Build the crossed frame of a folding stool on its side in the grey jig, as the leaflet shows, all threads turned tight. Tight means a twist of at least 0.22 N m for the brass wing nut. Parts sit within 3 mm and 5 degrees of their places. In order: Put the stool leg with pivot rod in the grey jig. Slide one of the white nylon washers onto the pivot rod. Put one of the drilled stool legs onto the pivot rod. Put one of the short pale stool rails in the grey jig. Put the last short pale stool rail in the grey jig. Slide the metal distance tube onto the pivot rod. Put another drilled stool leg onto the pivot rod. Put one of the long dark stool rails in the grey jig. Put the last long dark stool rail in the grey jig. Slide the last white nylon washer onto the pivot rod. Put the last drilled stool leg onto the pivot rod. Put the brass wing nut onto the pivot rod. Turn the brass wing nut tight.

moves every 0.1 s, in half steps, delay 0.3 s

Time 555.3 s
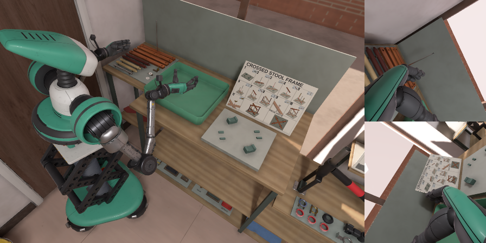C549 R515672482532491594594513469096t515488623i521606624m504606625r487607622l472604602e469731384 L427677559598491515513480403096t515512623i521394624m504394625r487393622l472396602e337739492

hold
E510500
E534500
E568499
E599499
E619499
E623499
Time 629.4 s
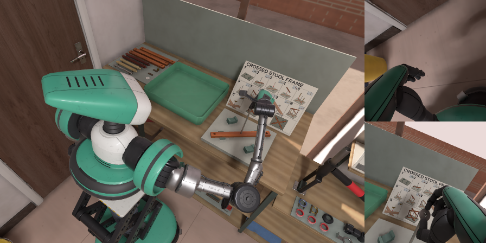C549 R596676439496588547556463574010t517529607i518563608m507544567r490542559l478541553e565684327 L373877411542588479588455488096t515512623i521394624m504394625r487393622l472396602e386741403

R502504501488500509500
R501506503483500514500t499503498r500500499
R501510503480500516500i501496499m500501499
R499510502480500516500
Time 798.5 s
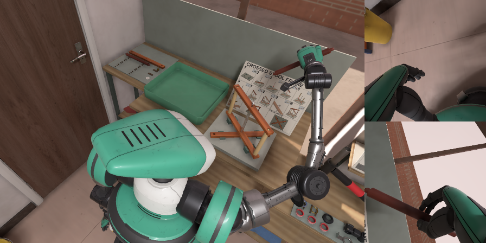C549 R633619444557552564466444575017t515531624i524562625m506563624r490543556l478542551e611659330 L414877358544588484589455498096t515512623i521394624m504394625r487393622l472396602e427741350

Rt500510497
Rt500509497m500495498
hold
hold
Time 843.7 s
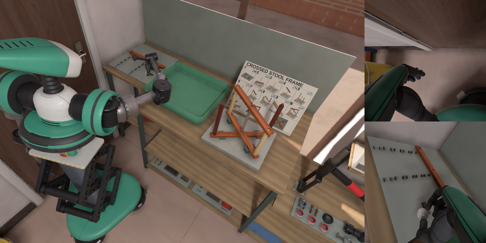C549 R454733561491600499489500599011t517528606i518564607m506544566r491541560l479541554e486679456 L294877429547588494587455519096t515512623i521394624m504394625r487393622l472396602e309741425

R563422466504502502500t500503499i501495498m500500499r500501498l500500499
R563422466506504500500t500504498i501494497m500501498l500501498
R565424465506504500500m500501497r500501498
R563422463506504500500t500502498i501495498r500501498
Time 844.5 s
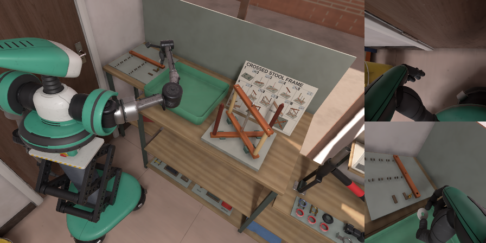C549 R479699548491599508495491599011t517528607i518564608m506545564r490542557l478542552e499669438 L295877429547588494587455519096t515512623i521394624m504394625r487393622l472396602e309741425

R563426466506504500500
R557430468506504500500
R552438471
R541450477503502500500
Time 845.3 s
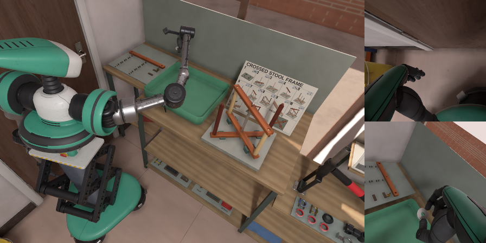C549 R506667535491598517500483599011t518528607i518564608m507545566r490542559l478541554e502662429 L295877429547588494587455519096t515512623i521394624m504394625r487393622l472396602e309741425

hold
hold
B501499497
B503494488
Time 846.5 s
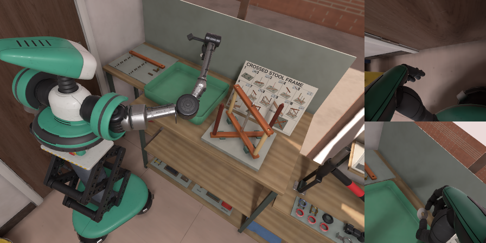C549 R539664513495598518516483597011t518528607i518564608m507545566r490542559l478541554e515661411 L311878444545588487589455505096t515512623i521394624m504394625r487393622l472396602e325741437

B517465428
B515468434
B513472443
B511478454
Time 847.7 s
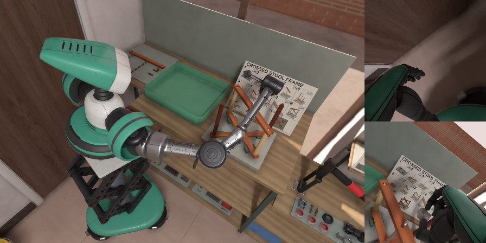C549 R600664437503598519555483582011t518528607i518564608m507545566r490542559l478541554e537661354 L364877469536588469583455467096t515512623i521394624m504394625r487393622l472396602e374741457

R517524476503504488500
R512534480509504484500
R502538492514502485500
R496534499516500488500
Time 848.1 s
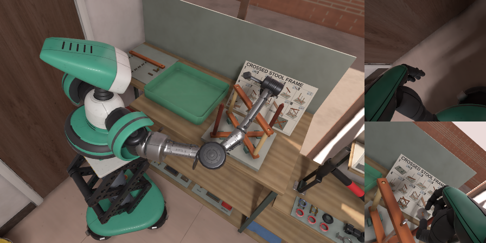C549 R601665436504598519555482581011t518528607i518564608m507545566r490542559l478541554e536661353 L364877469536588469583455467096t515512623i521394624m504394625r487393622l472396602e374741457

R496526501515500492500t499501499l501500500
R498514501r500500501
R500504500502500499500
hold
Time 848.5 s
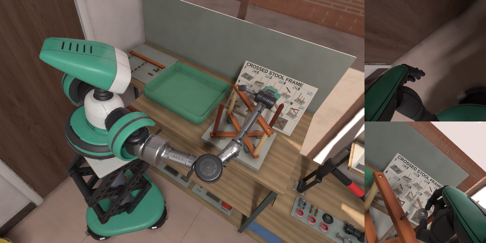C549 R602673434515595529553468578011t518528607i518564608m507545566r490542559l478541554e533667343 L364877469536588469583455467096t515512623i521394624m504394625r487393622l472396602e374741457

hold
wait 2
R500498500
hold
hold
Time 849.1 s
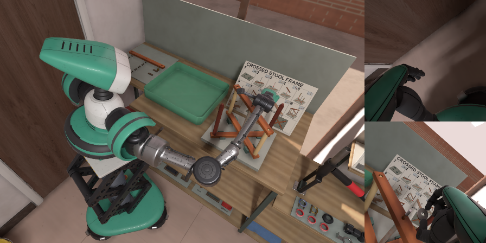C549 R602674434517594531553465577011t517528607i518564608m507545566r490542560l479541554e532668341 L364877469536588469583455467096t515512623i521394624m504394625r487393622l472396602e374741457

hold
R496498499
R493500502501500502500
R491500504
R489500503501500502500
R489500503
R488500505499500504500
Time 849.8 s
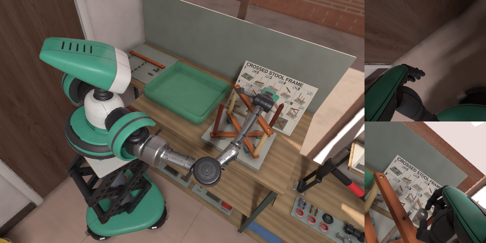C549 R602673434516594531553465577011t517528607i518564608m507545566r490542560l479541554e532668340 L364877469536588469583455467096t515512623i521394624m504394625r487393622l472396602e374741457

R490500506499500504500
R490500506501500502500
R489500503501500502500
R489500503501500504500
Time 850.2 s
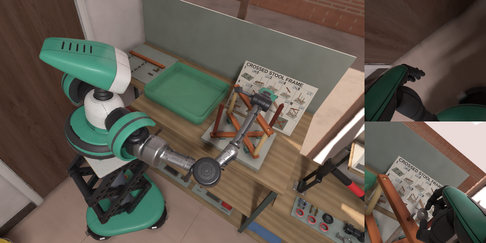C549 R599674435514594531554466577011t517528607i518564608m507545566r490542560l479541554e532668340 L364877469536588469583455467096t515512623i521394624m504394625r487393622l472396602e374741457

R489500503
R490500506
R495502505499500502500
R501506504
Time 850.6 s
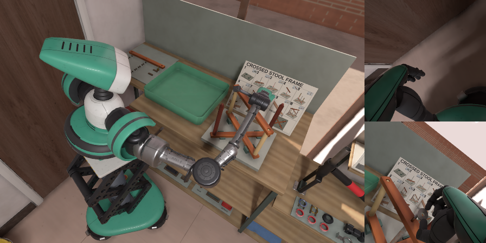C549 R597674436512594532555467577011t517528607i518564608m507545566r490542560l479541554e531668340 L364877469536588469583455467096t515512623i521394624m504394625r487393622l472396602e374741457

R503510505
R503508505
R503504505
R501502504
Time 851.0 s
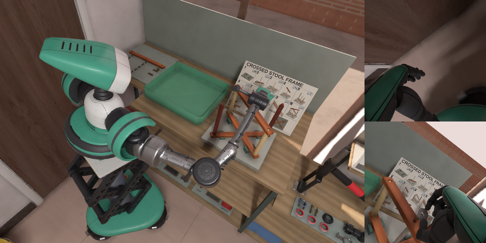C549 R596674437511594532555468577011t517528607i518564608m507545566r490542560l479541554e531668340 L364877469536588469583455467096t515512623i521394624m504394625r487393622l472396602e374741457

R501500502
R504500501497500503500
R504500499495500505500
R502500501493500504500
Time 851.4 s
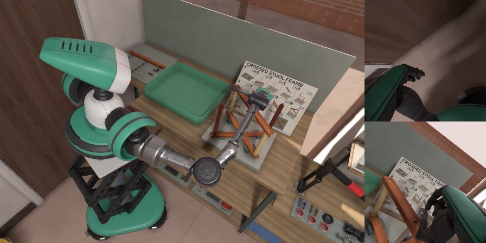C549 R596676438511594532555468577011t517528607i518564608m507545566r490542560l479541554e532668340 L364877469536588469583455467096t515512623i521394624m504394625r487393622l472396602e374741457

R500500500490500506500
R499502502487500511500
R499504504484500514500
R499508504479500515500
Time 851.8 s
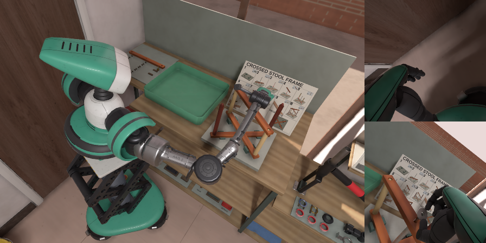C549 R597676438508596528556473578011t517528607i518563608m507545566r490542560l479541554e533668343 L364877469536588469583455467096t515512623i521394624m504394625r487393622l472396602e374741457

R499508504477500515500
R499508502480500513500
R499510502485500510500t500502498
R499510502490500506500
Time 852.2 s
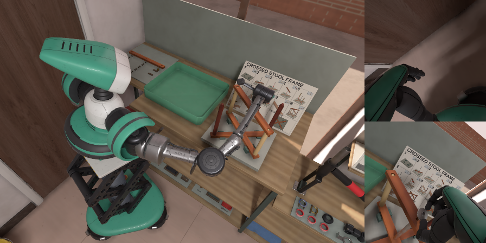C549 R596677438498599515558489580011t517528607i518563608m507545566r490542560l479541554e536666349 L364877469536588469583455467096t515512623i521394624m504394625r487393622l472396602e374741457

R500508500495500503500
R500506500
hold
hold
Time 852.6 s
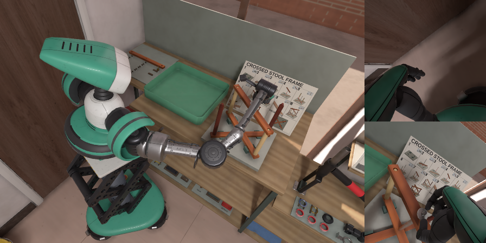C549 R596679438492600505559501581011t517528606i518564608m507545566r490542560l479541554e538664356 L364877469536588469583455467096t515512623i521394624m504394625r487393622l472396602e374741457

hold
R500486500e499488502
R498474499
R498468499
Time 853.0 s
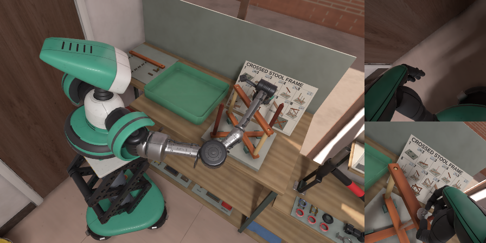C549 R596680438491599505559501581011t517528606i518564608m507545566r490542560l479541554e538664356 L364877469536588469583455467096t515512623i521394624m504394625r487393622l472396602e374741457

R501474498502500499500
R505480495506500493500
R508492492511500489500
R512498487517498482500
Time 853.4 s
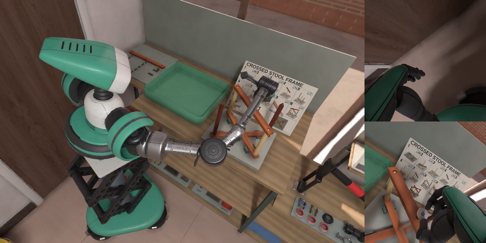C549 R596675438491599505559501581011t517528606i518564608m507545566r490542560l479541554e538662357 L364877469536588469583455467096t515512623i521394624m504394625r487393622l472396602e375741458

R514498485522498479500
R514498485522500479500
R514498487520500479500r500500499
R511500489517500482500m500500499
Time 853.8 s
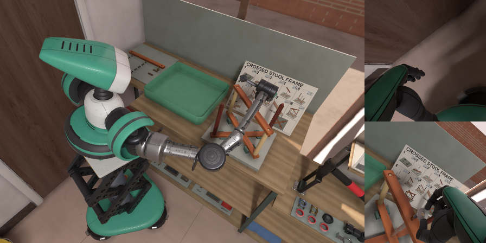C549 R599674436501599515557487581011t517528606i518564608m507545566r490542560l479541554e536664352 L364877469536588469583455467096t515512623i521394624m504394625r487393622l472396602e375741458

R508500492514500487500l500500499
hold
hold
hold
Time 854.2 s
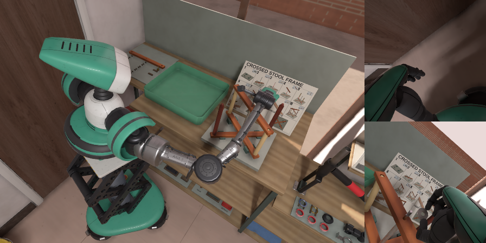C549 R602673434515595529554468578011t517528606i518564608m507545566r490542559l479541554e533667343 L364877469536588469583455467096t515512623i521394624m504394625r487393622l472396602e375741458

R500500500
hold
R496500501502498501500
R491500502
R489500503501500502500
R489500503
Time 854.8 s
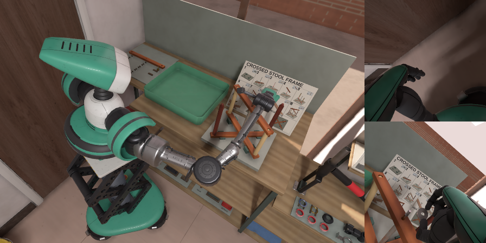C549 R602673434516594531554466577011t517528606i518564608m507545565r490542559l478541553e532668341 L364877469536588469583455467096t515512623i521394624m504394625r487393622l472396602e375741458

R489502503501500502500
R489502503
R489500503504500501500
R490500506
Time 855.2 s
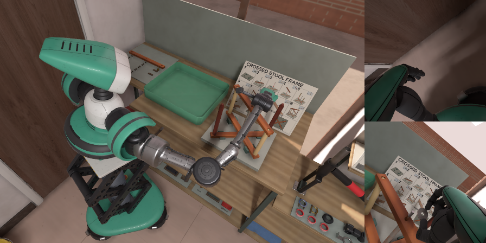C549 R600674435515594532554465577011t517528606i518564608m507545565r490542559l478541553e532668340 L364877469536588469583455467096t515512623i521394624m504394625r487393622l472396602e375741458

R488500505501500502500
R489500503
R491500502501500502500
R495504503
